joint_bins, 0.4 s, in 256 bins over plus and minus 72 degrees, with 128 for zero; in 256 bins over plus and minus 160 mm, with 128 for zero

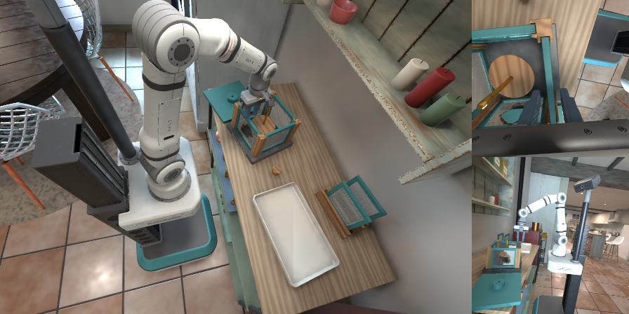R joints -25 6 120 0 54 -80, 426 170 224, 0 0 -100, -97 -26 0, 30. Torso joints 530. Base. Camera 124 -370 880, 24 46 -86, 96 -27 13

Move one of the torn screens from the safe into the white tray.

128 134 133 129 118 129 69 128 128 128 128
